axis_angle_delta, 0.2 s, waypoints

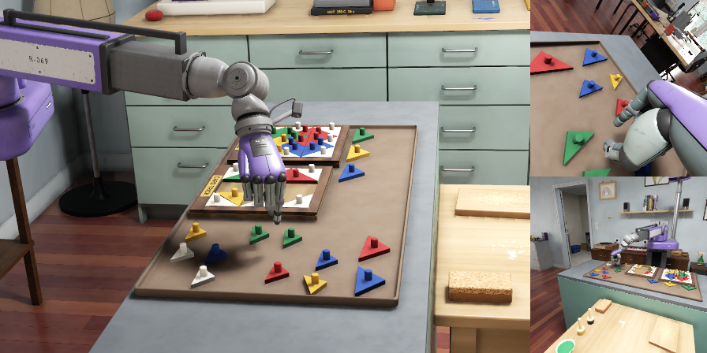R 633 -386 72, 0 1 -100, 18 -98 -1, 7, tips 15 29 122, 15 66 123, 6 36 87, -9 31 78, -18 32 69. Base. Camera 630 -1771 688, -1 93 -37, 100 -2 -6

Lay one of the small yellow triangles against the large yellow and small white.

position: 2.4 -6.8 0.0; rotation: -0.12 0.00 0.99 4.0; gripper: 0.7; thumb: 0.0 0.0 0.0; index: 0.0 0.0 0.0; middle: 0.0 0.0 0.0; ring: 0.0 0.0 -0.1; little: 0.0 0.0 0.0
base: 0.0 0.0 0.0
